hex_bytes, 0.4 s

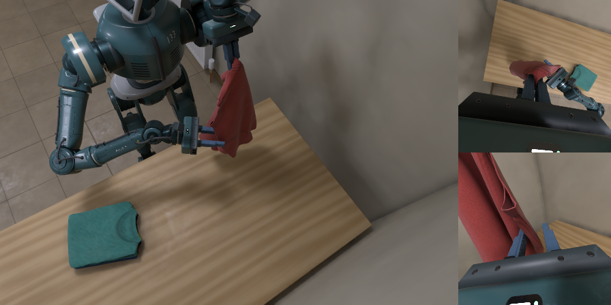R 46 869 470, 100 7 -1, -1 1 -100, 32. L 63 624 554, 22 91 -36, -84 -1 -54, 4. Base. Camera 2010, 7 90 43, 100 -8 0

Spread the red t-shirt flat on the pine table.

8037E9828800800800FFF800800800800800800F1F800800800
